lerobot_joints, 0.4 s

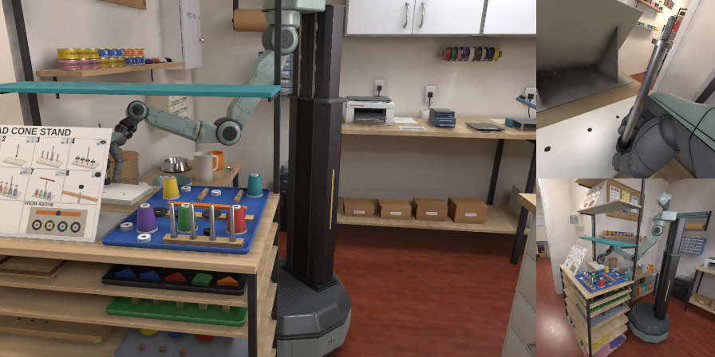R joints 17 27 85 19 -74 7, 753 -92 904, 10 36 -93, 97 -26 0, 31, tips 19 31 148, 31 81 150, 8 81 149, -13 48 80. Torso joints 647. Base. Camera 1096 1293 1327, -57 -76 -31, -80 60 0
{"j1.pos": 16.7, "j2.pos": 27.2, "j3.pos": 84.8, "j4.pos": 18.9, "j5.pos": -74.0, "j6.pos": 6.8, "grip.pos": 27, "thumb_x.pos": 19.1, "thumb_y.pos": 31.2, "thumb_z.pos": 148.4, "index_x.pos": 30.7, "index_y.pos": 81.3, "index_z.pos": 149.9, "middle_x.pos": 7.8, "middle_y.pos": 81.2, "middle_z.pos": 149.3, "ring_x.pos": -13.4, "ring_y.pos": 48.5, "ring_z.pos": 79.6, "t1.pos": 646.8, "forward.pos": 0.0, "left.pos": 0.0, "turn_left.pos": 0.0}

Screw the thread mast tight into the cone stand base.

{"j1.pos": 21.1, "j2.pos": 38.4, "j3.pos": 65.2, "j4.pos": 36.8, "j5.pos": -82.1, "j6.pos": -26.4, "grip.pos": 16, "thumb_x.pos": 19.2, "thumb_y.pos": 37.0, "thumb_z.pos": 148.4, "index_x.pos": 30.7, "index_y.pos": 73.7, "index_z.pos": 150.0, "middle_x.pos": 7.8, "middle_y.pos": 74.8, "middle_z.pos": 149.4, "ring_x.pos": -13.4, "ring_y.pos": 48.5, "ring_z.pos": 79.7, "t1.pos": 646.8, "forward.pos": 0.1, "left.pos": 0.0, "turn_left.pos": 0.0}
